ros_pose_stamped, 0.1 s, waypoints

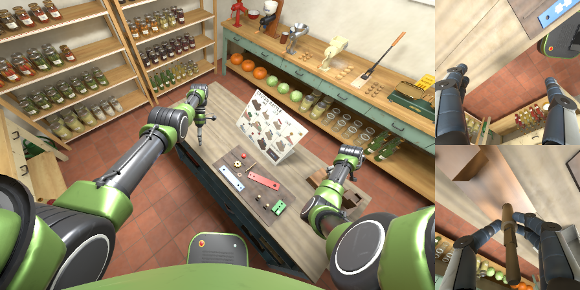R 495 -608 139, 1 4 -100, -5 100 4, 16, tips 0 -16 144, 12 17 146, -12 17 146. L 671 124 233, 0 0 -100, -100 0 0, 126, tips 0 75 145, 12 -74 147, -12 -74 147. Base. Camera 106 2 988, 54 3 -84, 6 -100 0
right_pose: {position: {x: 0.4949, y: -0.6083, z: 0.1388}, orientation: {x: -0.027, y: 0.999, z: 0.020, w: 0.004}}
right_gripper: {position: 0.0159}
right_thumb: {thumb_x: 0.0000, thumb_y: -0.0165, thumb_z: 0.1443}
right_index: {index_x: 0.0115, index_y: 0.0165, index_z: 0.1459}
right_middle: {middle_x: -0.0115, middle_y: 0.0165, middle_z: 0.1456}
left_pose: {position: {x: 0.6705, y: 0.1243, z: 0.2330}, orientation: {x: 0.707, y: -0.707, z: -0.001, w: 0.000}}
left_gripper: {position: 0.1261}
left_thumb: {thumb_x: 0.0000, thumb_y: 0.0752, thumb_z: 0.1454}
left_index: {index_x: 0.0115, index_y: -0.0741, index_z: 0.1465}
left_middle: {middle_x: -0.0115, middle_y: -0.0741, middle_z: 0.1465}
base: {forward: 0.0000, left: 0.0000, turn_left: 0.000}

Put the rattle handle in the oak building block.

right_pose: {position: {x: 0.4952, y: -0.6085, z: 0.1339}, orientation: {x: -0.027, y: 0.999, z: 0.019, w: 0.001}}
right_gripper: {position: 0.0016}
right_thumb: {thumb_x: 0.0000, thumb_y: -0.0003, thumb_z: 0.1381}
right_index: {index_x: 0.0115, index_y: 0.0019, index_z: 0.1401}
right_middle: {middle_x: -0.0115, middle_y: 0.0018, middle_z: 0.1392}
left_pose: {position: {x: 0.6710, y: 0.1240, z: 0.2328}, orientation: {x: 0.707, y: -0.707, z: -0.001, w: 0.000}}
